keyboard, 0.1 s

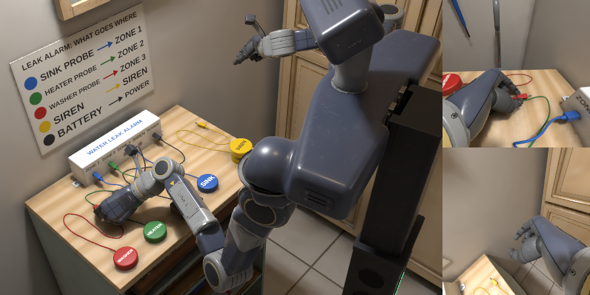R 36 847 1351, -66 72 20, 29 0 96, 12, tips 15 27 124, 15 66 125, 6 44 74, -10 40 66, -22 39 60. L -353 1057 925, -60 72 35, 57 8 82, 1, tips 15 -34 124, 16 -56 126, 7 -44 64, -10 -42 56, -22 -42 51. Base. Camera 1072, -1 67 74, 100 2 0

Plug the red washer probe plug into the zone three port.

L> d1 r3 w1 x1
